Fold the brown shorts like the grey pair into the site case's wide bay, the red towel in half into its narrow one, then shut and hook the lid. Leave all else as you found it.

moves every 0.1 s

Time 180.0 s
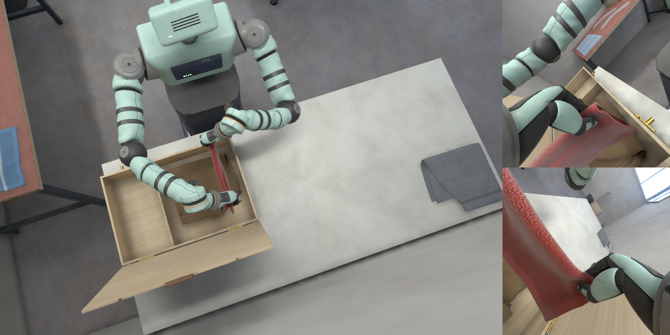C578 R481795280506598480595500531001t515538602i517552606m504549605e401770320 L463795336500600500595500531000t515468604i518455606m505459604e536796367

B500440500
B500443500
B501446500
B501449500
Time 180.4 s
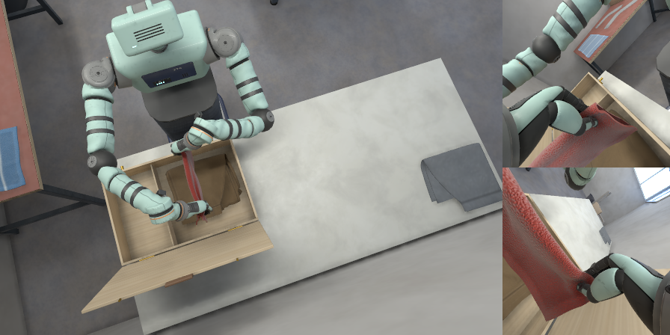C578 R459795273506598480595500531001t515538602i517552606m504549605e376770312 L441795329500600500595500531000t515468604i518455606m505459604e511796359

B500452500
B500455500
B500458500
B500462500
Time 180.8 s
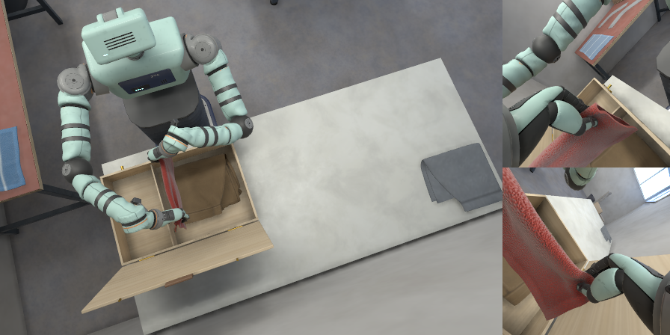C578 R437795266506598480595500531001t515538602i517552606m504549605e357770306 L419795321500600500595500531000t515468604i518455606m505459604e492796353

B500466500
B500470500
B500474500
B500478500
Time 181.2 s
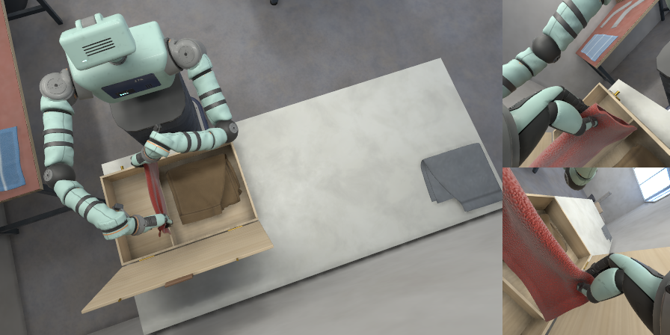C578 R426795262506598480595500531001t515538602i517552606m504549605e344770302 L407795318500600500595500531000t515468604i518455606m505459604e479796349

B500482500
B500486500
B500490500
B500495500
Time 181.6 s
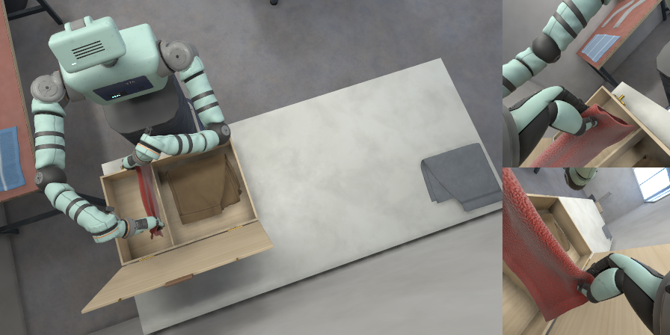C578 R418795260506598480595500531001t515538602i517552606m504549605e338770300 L400795315500600500595500531000t515468604i518455606m505459604e473796347

hold
hold
hold
hold
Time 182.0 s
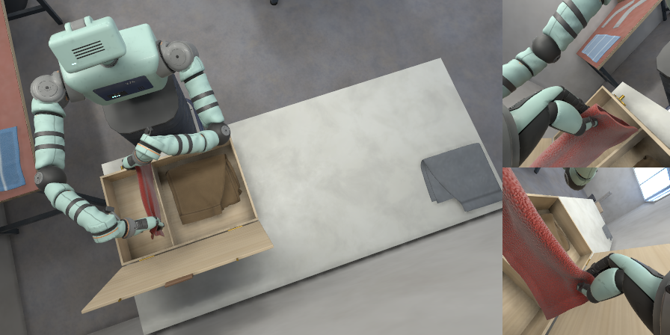C578 R418795260506598480595501531001t515538602i517552606m504549605e337770300 L400795315500600500595500531000t515468604i518455606m505459604e472796347

hold
hold
Le510489501
Le522473502
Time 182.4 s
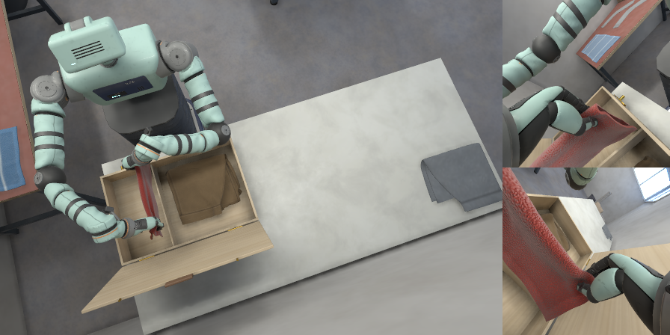C578 R418795259506598480595500531001t515538602i517552606m504549605e337770300 L400795315500600500595500531000t515468604i518455606m505459604e474794347

Le526463503
Le524460505
Le520458506
Le516457507
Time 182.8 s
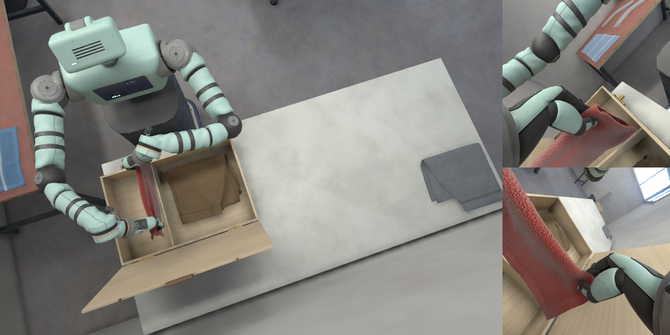C578 R418795260506598480595500531001t515538602i517552606m504549605e337770300 L400795315500600500595500531000t515468604i518455606m505459604e484776349

Le509464505
hold
hold
hold
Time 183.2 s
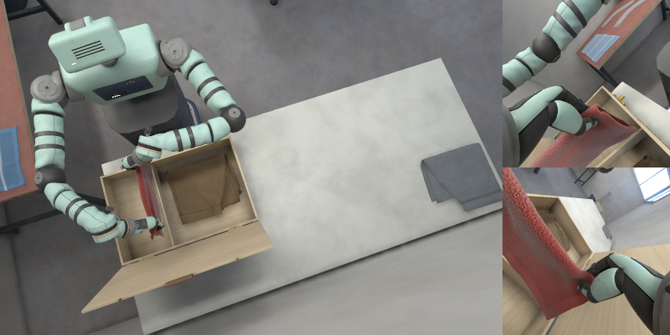C578 R418795260506598480595500531001t515538602i517552606m504549605e337770300 L400795315500600500595500531000t515468604i518455606m505459604e487767350

hold
hold
hold
hold
R493499499 L494499498
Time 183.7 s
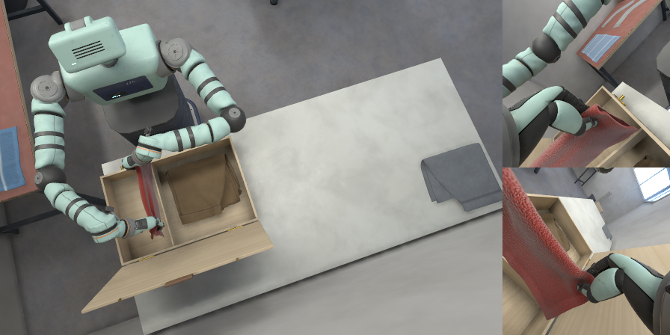C578 R418795260506598480595500531001t515538602i517552606m504549605e337770300 L400795315500600500595500531000t515468604i518455606m505459604e487767350

R487499495499500500500 L487499495
R480499492 L480499492
R475500490499500499500 L475500490
R474501490 L474501490
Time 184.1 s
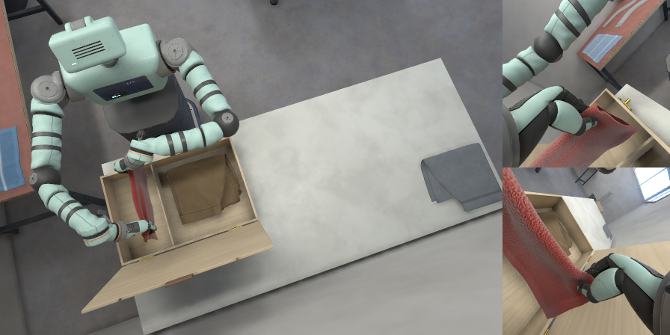C578 R410795256506598479595500531001t515538602i517552606m504549605e331771299 L392795312500600500595500531000t515468604i518455606m505459604e480767345

R475502491 L475502491
R477502491499500500500 L477503491
R479503492 L479503492
R481504493499500500500 L481504493
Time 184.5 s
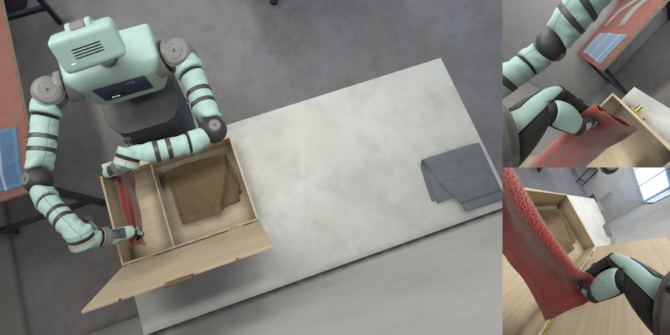C578 R401796252507597478595500531001t515538602i517552606m504549605e325773299 L383796308500600500595500531000t515468604i518455606m505459604e470767340

R482504494 L482504494
R483505495499500500500 L483505495
R484506496 L484507496
R486511497499500500500 L486511496
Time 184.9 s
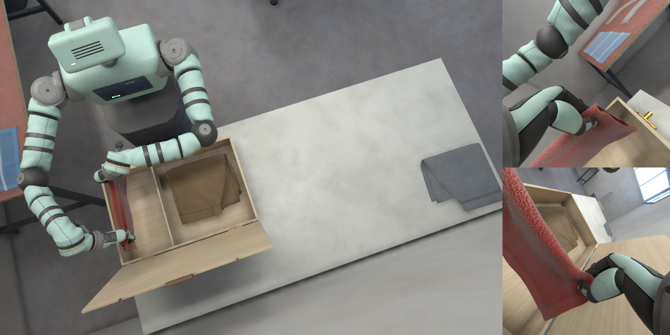C578 R392800249507597477595500531001t515538602i517552606m504549605e319775300 L374800304500600500595500531000t515468604i518455606m505459604e462768337

R488516497 L488515497
R489519497 L489519498
R490521498 L490522498
R489522498 L489522498
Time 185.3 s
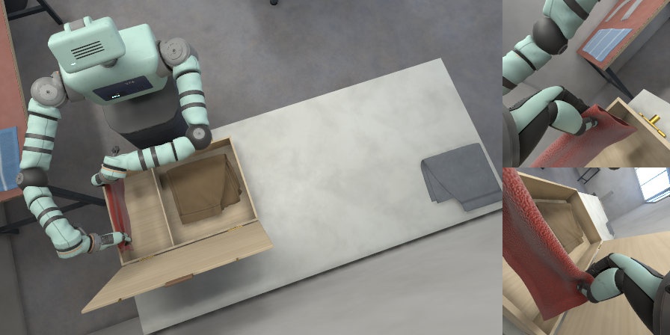C578 R387807247508597477595500531001t515538602i517552606m504549605e316781301 L369807302500600500595500531000t515468604i518455606m505459604e457774336

R488521497 L488521498
R487519497 L487520497500500500500
R487519497 L487519497
R489519498 L489519498
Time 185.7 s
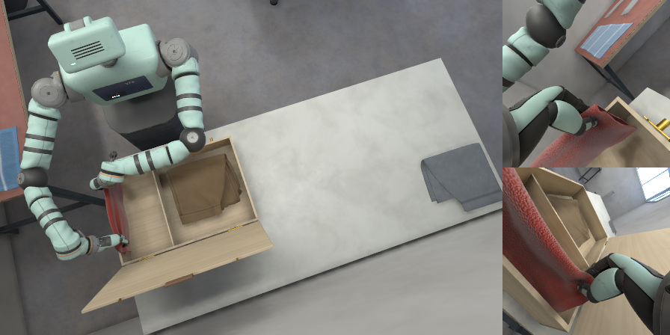C578 R381819245508597477595500531001t515538602i517552606m504549605e313786303 L362818300500600501595500531000t515468604i518455606m505459604e451780336

R493519499 L493519499
R500520501 L500520501
R507519503 L506519504
R514514506499500502500 L514514506
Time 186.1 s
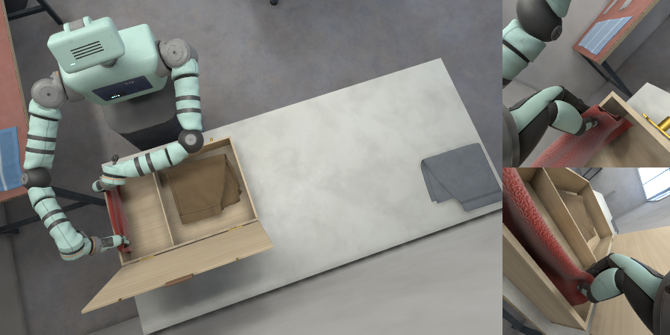C578 R380828244507597477595500531001t515538602i517552606m504549605e314791304 L361828300500600500595500531000t515468604i518455606m505459604e450786337

R520509509498500504500 L520509508500500499500
R523506509498500504500e515498497 L523507509
R524506509499500504500 L523507509501500498500
R522508509499500504500 L522508509
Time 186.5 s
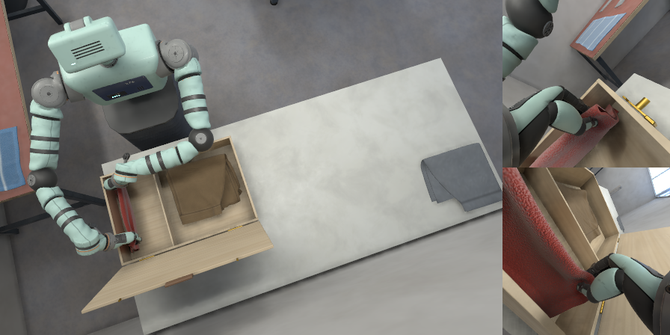C578 R389832247502597475595506531001t515537602i517552606m504549605e319791303 L371832303502600501595498531000t515468604i518455606m505459604e459788339

R521509509498500504500 L520510509501500498500i496531481
R520511508498500504500 L519512508
R519513508498500504500 L518513507
R518515507498500504500i499471485 L517515507500500498500
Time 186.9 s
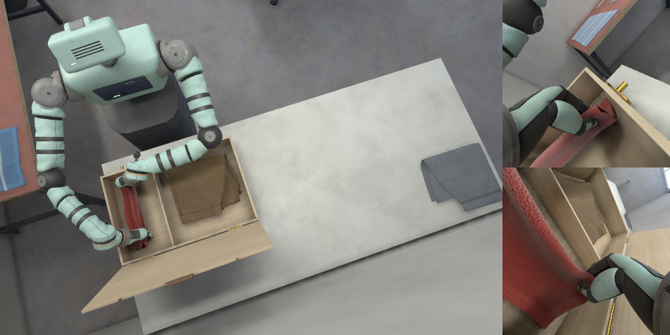C578 R398838250496596473594513531001t515537602i517552606m504549605e326792303 L379838306503600501595496531000t515468604i518455606m505459604e466792342

R516516506498501503500 L515516507501500498500
R513518506498501503500 L512518506501500498500
R510518505499500504500 L509519504
R506515504499500503500 L506516503
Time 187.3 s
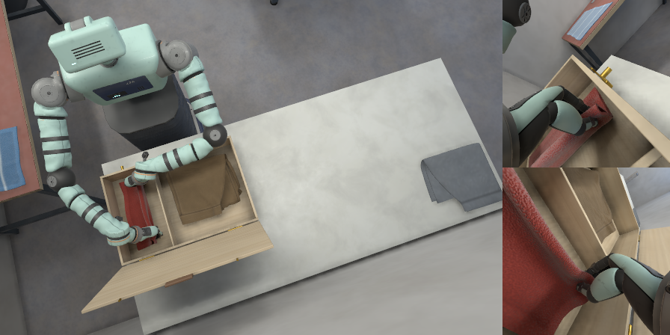C578 R403846252491595471594518530001t516537602i518552606m504549605e333795304 L385846308506600502595494531000t515468604i518455606m505459604e470796345

R504511503499500502500 L504512502500500499500
R501505502 L502506502
R500500501
hold
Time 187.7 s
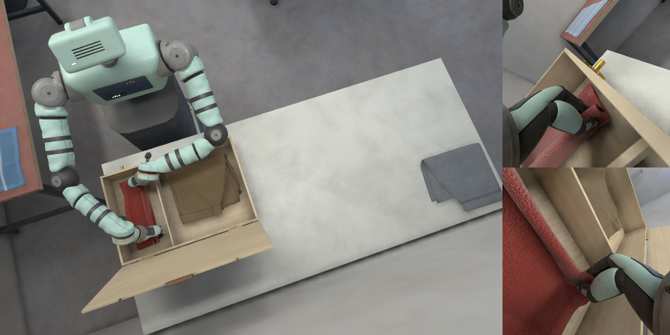C578 R405850252488595471593521530001t516537602i518552606m504549605e335796304 L386850308507600502595493531000t515468604i518455606m505459604e470798346

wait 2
Rt503529482i498473486m500487493 Lt504462477i496531482
Rt502526485i499475488m500488494 Lt502469484i497524488m500507496
Rt500519491i499480492m500491496 L500498501500500499500t499488495i499507496m499497499
R500498502499500501500t498503499i499491497m501498499 Lt498499500i499500499m499495501
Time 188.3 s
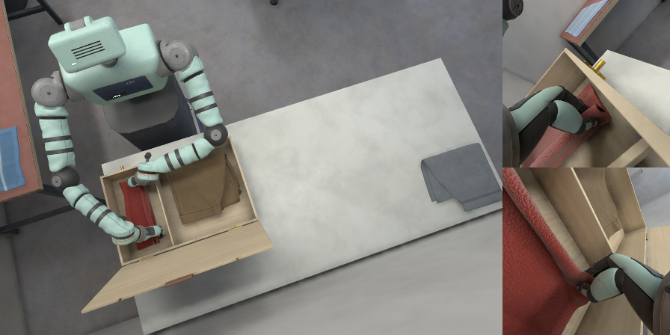C578 R405850252488595471593521530001t515537602i518552606m503549605e335796304 L386850308507600502595493531000t515468604i518454606m505458604e470798346

R501497502t497489502i498503499m501505500 L500498501501500498500t497507501i499490500m499489501
R501497502500500501500t496492502i496501500m501502500 Lt497504501i499498499m499495501
Rt498487501i497507500m501507500 L500498501500500499500t498509500i500493498m499492500
Rt499494500i499503500m500502500 L500497501500500499500t500502500i500500499m499499500
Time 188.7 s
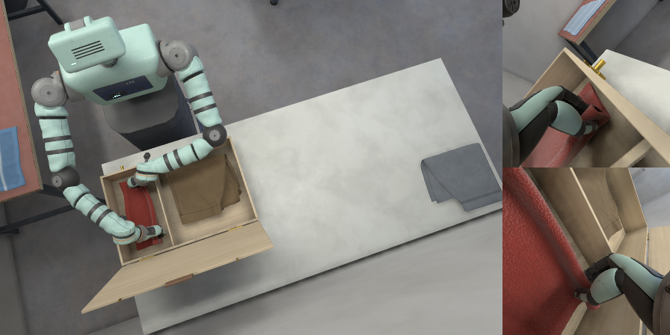C578 R405850253487595470593522530014t513526605i518552605m504553605e336796304 L386850308509600503594490531012t512473605i517449605m504448605e469797345

R501497501499500501500t500492500i499507500m500507500 L500497502500500498500t500506500i500494500m500495500
Rt500499500i500502500m500502500 Lt501502500i500498501m500498500
R500497502t500494500i500506500m500506500 L500498501501500499500t500507500i500493500m500493500
R500498502500500501500t500498500i500502500m500502500 L500498501501500498500t500501500i500499500m500499500
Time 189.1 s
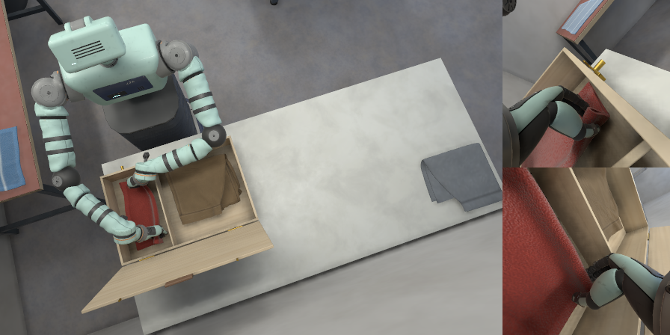C578 R405850253486594470593523530024t512521604i517557605m504557605e336795304 L386850308511599504594488531020t513477605i517444606m503444605e468795345

R500498502t500493500i500507500m500507500 L500498501t500506500i500494500m500494500
Rt500492500i500508500m500508500 L500498501t500509500i500491500m500491500
Li500491500
hold
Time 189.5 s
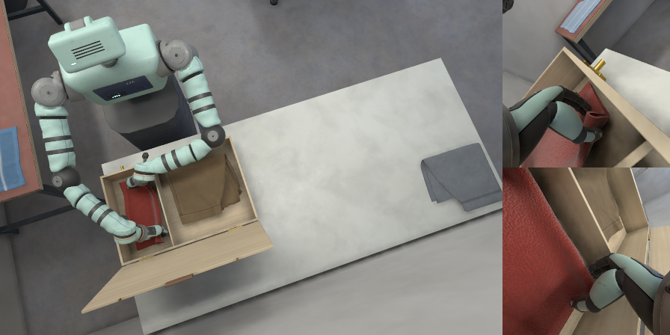C578 R405850253485594470592524530039t512514604i517566605m504565606e336795304 L386849308513599504594486531036t512485605i518436606m503436605e468795344

hold
R500498501
hold
R500497502 L500497501
R501491502 L501491501
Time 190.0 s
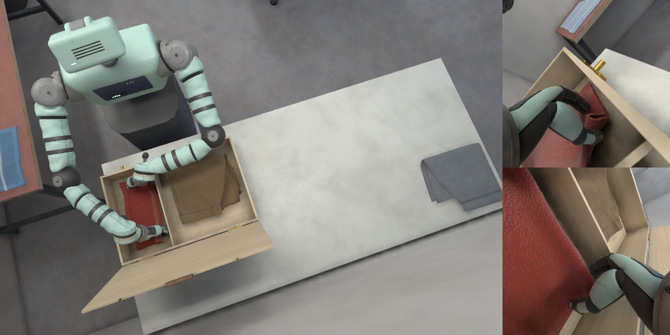C578 R405849253485594470592524530044t512511604i517568605m504568605e336795304 L386849308513599504594487531043t512488605i518433605m503433605e468795344

R503484503 L501483502
R504475504 L503475502
R505468504 L504469503
R505466505500502499500 L506468503500499500500
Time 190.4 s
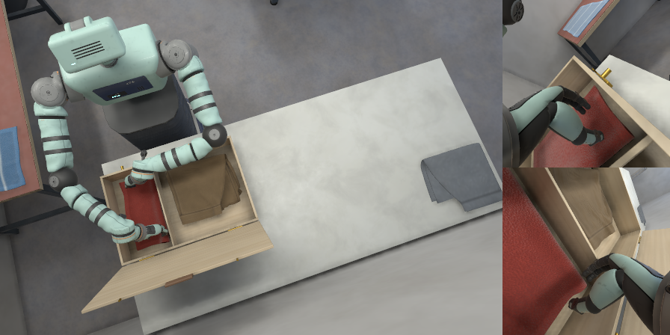C578 R407840253485594470592524530044t512511604i517568605m504567605e336791303 L387839309513599504594487531043t512488605i518433605m503433605e470788343

R504466505501505497500 L507469504499497501500
R503466505502507495500 L508470505499495503500
R502465506503508494500 L509471505499494503500
R501466508503509494500 L510471506499493503500
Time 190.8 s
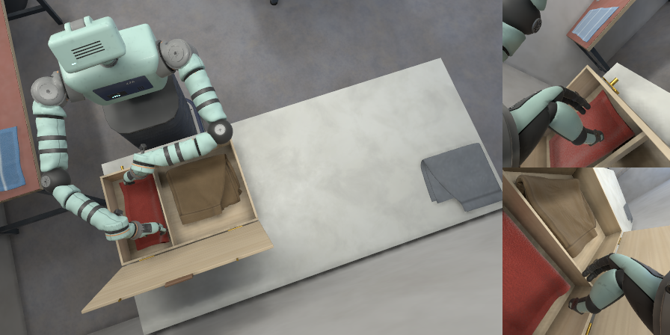C578 R409825256489596473596517521044t512511604i517568605m504568605e332785301 L391827310509600503592490538043t512488605i518433605m503433605e476781344

R500467508503509494500 L511472507499493503500
R500466509503509494500e490485497 L512473508498494503500
R500466510503509494500 L513474508498494503500
R500467511503509494500 L515475509499493503500
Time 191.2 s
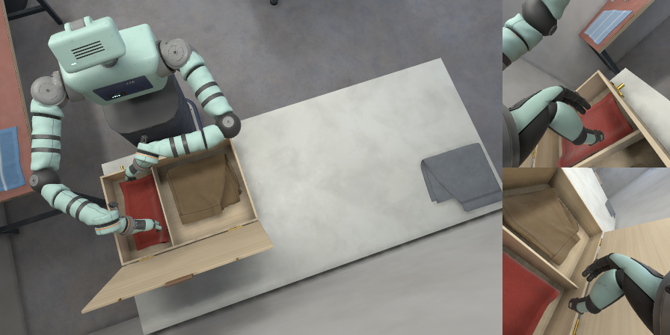C578 R409811259494598479599508508044t512511604i517568605m504568605e326779300 L396815313504600501588496547043t512488605i518433605m503433605e484774348

R499468511503508494500 L515477509499493503500
R499474509502507496500 L512482508499495502500
R499481507501505497500 L509487506500497502500
R499490504501502498500 L505493504500498501500
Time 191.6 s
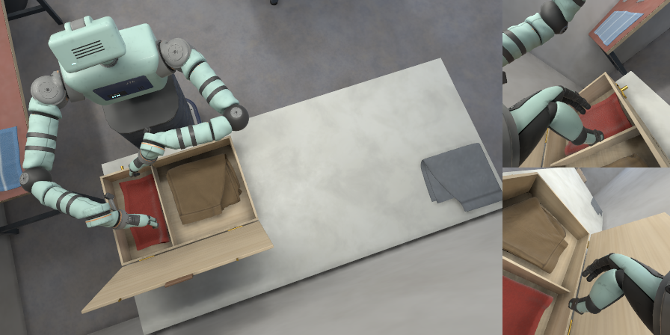C578 R409800263499598482600500497044t512511604i517568605m504568605e322774300 L402807316500600500584500554043t512488605i518433605m503433605e490769353

hold
R499499501
hold
R499497501500501500500 L500498501
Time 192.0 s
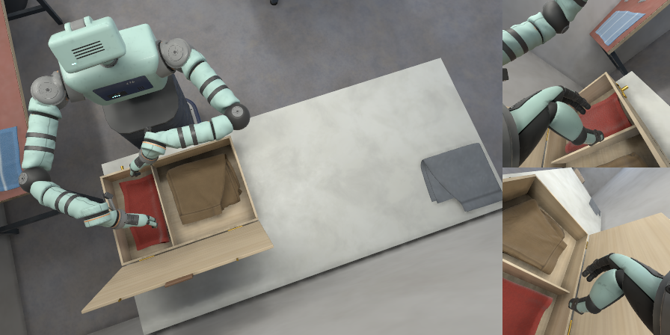C578 R409800263500598483600500497044t512511604i517568605m504568605e322774300 L402807316500600500584500555043t512488605i518433605m503433605e491769353

R497493500499503498500 L505498502499498501500
R495488498497505496500t500499500i500501500m500501500 L512497503498496501500
R492482495496507493500 L519497503498494501500
R489477493495510491500t500498500m500501500 L524497504497492502500i500501500m500501500
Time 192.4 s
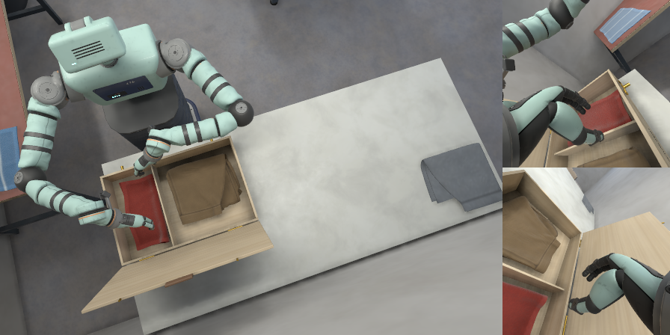C578 R407795261504598479599493490045t512511604i517568605m504568605e318773300 L407806316498600498580502560043t512488605i518433605m503433605e495769357

R488476493495511490500 L526496504497491502500
R489476493495511490500i500501500m500501500 L526496504497490502500t500499500
R489476493495511490500 L526496504497490501500
R488475493495511490500t501499500i500502500m500502500 L527496504497491501500t500498500i500501500m500501500
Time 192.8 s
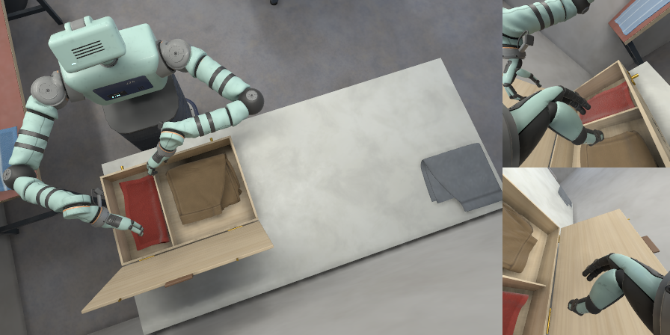C578 R402785257514594470594477474047t512509604i517569605m504569605e310772302 L419805317496600493571508570042t512488605i517433605m503434605e504768368

R488476492495511490500m500501500 L526496504496491502500t500499500
R489476492495511490500t500499500m500501500 L526496504496491502500
R489476493495511490500t500499500m500501500 L526496504497491502500
R488475493495511490500t500498500i500501500 L526496503497490502500
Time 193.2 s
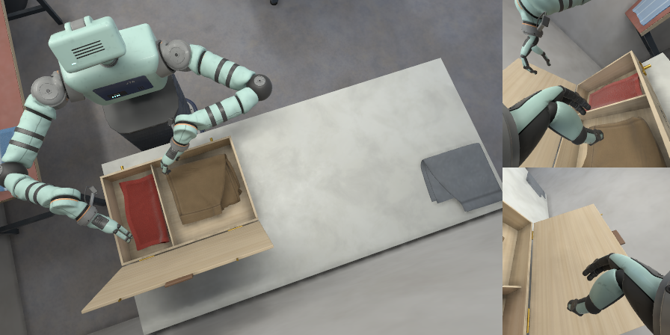C578 R397774253522589460583461461049t513509604i518570605m504570605e304771304 L431804318494599486560515579040t512487605i517434605m503434605e511767380

R488476493495511490500m500501500 L526496504497490501500
R489476492495511490500i500501500m500501500 L526496504497491501500t500499500i500501500m500501500
R489477493495511491500i500501500m500501500 L525497504497491502500
R488476493494512491500t500499500i500501500m500502500 L526496503497491502500
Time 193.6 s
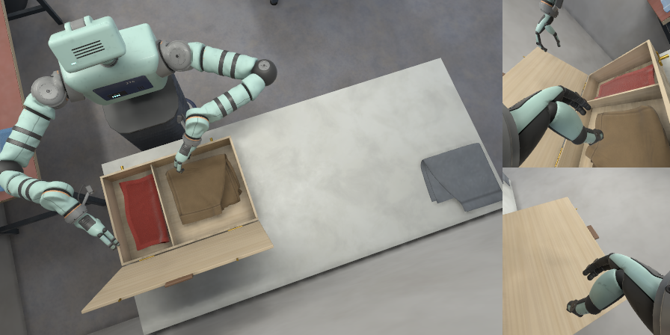C578 R393765250527582450571448452052t513507604i518571605m504571605e300770305 L441803319494598482549519585040t512487605i517435605m503435605e515764393

R489476492494512490500i500501500 L526496504497491502500
R489476492495511490500t500498500i500502500 L526496504496491502500t500498500i500501500m500501500
R489476493495511490500 L526496504496490502500t500499500
R489476493495511490500m500501500 L525496503497490501500
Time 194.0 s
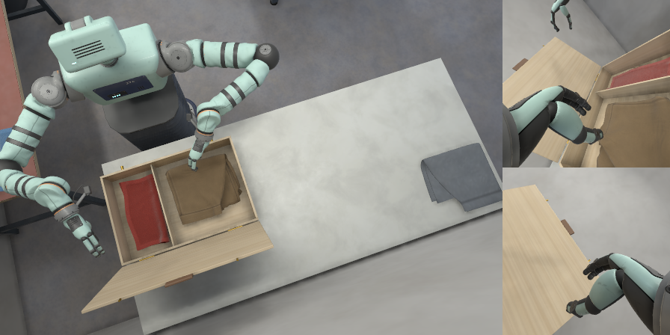C578 R388755245529574439553435446054t513506604i518573605m504573605e300771305 L453802320493597475535525590038t513486605i517435605m503436605e516760406

R489477493494511490500 L525496503497491501500
R489477492494512490500t500499500i500501500m500501500 L526496504497491502500t500499500i500501500
R489476492495512491500m500501500 L526496504497490502500
R489476493495511491500t500499500i500501500m500501500 L524496504497491502500
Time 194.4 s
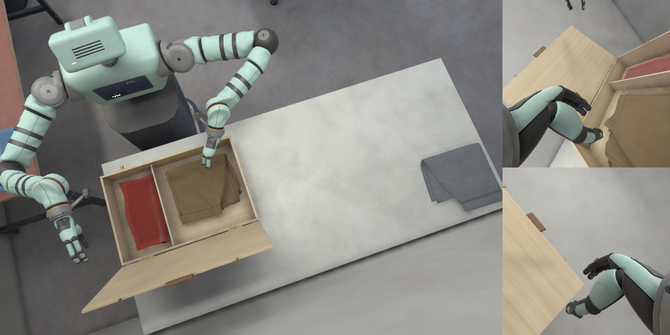C578 R383743241528563428530423444056t513505604i518574605m504574605e302772304 L466800321495595469519531593036t513485605i517436605m503436605e515755416

R491481495496509492500 L520497503497493501500
R494486497497506494500 L514497502498495501500
R496492498498503497500 L507498502499497500500
hold
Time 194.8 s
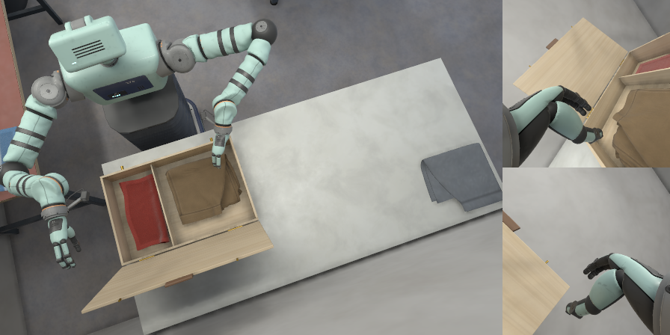C578 R380737239526557422518418445057t513505604i518574605m504574605e304772303 L473800322496594466511534593036t513485605i517437605m503436605e514752421

R499499501
hold
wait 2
L499498500
L498498500
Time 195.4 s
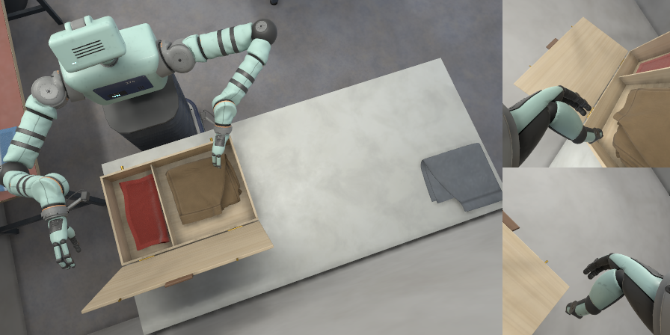C578 R380737239526557422518418446057t513505604i518574605m504574605e305772303 L473800322496594466511534593036t513485605i517437605m503436605e514752421

hold
hold
hold
B500503500
